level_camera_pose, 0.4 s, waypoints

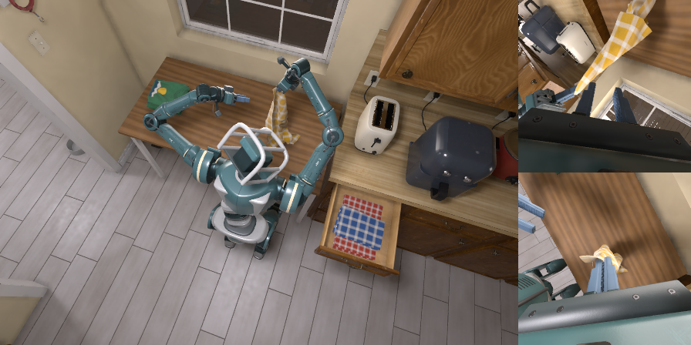R 120 1014 905, -29 91 29, 58 -7 81, 2. L -45 1052 875, 85 47 25, -47 46 75, 31. Base. Camera 2278, 2 91 42, 100 -2 0
R530754476471591529558493581002 L489763469585547525453546575031 B500500500

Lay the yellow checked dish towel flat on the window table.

R530754478471591530561494579000 L496759469582543538448528580031
